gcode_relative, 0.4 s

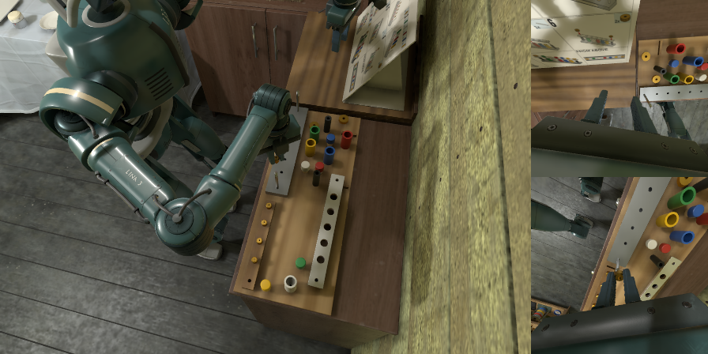R 405 -99 165, -1 -1 -100, 80 60 -1, 14. L 506 268 232, 0 -1 -100, -29 -96 1, 42. Base. Camera 543 -555 917, -18 46 -87, 97 24 -7

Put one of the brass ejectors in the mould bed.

T1 G91 G1 X1.2 Y29.6 Z-81.7 A0.0 B0.0 C0.0 S0.0
